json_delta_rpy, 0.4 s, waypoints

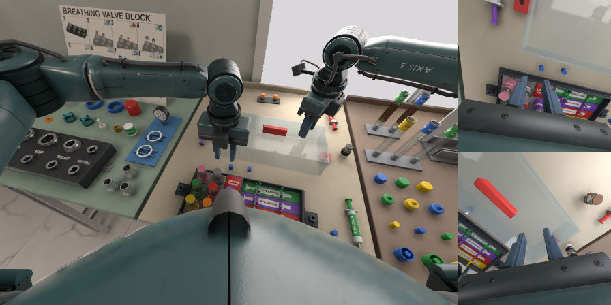R 468 -214 955, 0 0 -100, 73 -69 1, 32. L 400 11 926, -1 1 -100, -21 -98 0, 28. Base. Head 0 52. Camera 104 0 1315, 62 0 -79, 0 -100 0

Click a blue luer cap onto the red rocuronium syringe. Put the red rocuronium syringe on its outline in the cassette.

{"right": {"position": {"x": 80.1, "y": -88.9, "z": -0.9}, "rotation": {"roll": -0.5, "pitch": -0.5, "yaw": -30.2}}, "left": {"position": {"x": 5.8, "y": -14.9, "z": -24.3}, "rotation": {"roll": 0.0, "pitch": -0.5, "yaw": -2.5}}, "head": {"pan": 0.0, "tilt": -0.1}}
